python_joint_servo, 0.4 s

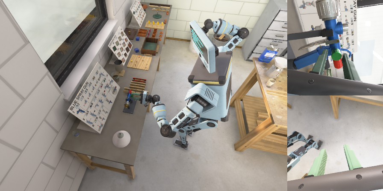R joints 78 125 -30 131 131 -80 158, 268 -416 1162, 26 21 -94, 65 -76 1, 40. L joints 48 45 -50 115 -41 -67 155, 585 295 955, 97 26 0, 9 -34 94, 34. Torso joints 438. Base. Camera 120 1017 2079, 27 -54 -79, -89 -45 1
right.servo_j([1.364, 2.188, -0.525, 2.287, 2.291, -1.394, 2.761])
right.gripper.move(0.040)
left.servo_j([0.834, 0.780, -0.865, 2.001, -0.714, -1.172, 2.700])
left.gripper.move(0.034)
torso.move(0.438)
base.move(0.000, 0.000, 0.000)

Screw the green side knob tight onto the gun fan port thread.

left.servo_j([0.833, 0.778, -0.866, 1.997, -0.718, -1.171, 2.703])
left.gripper.move(0.025)
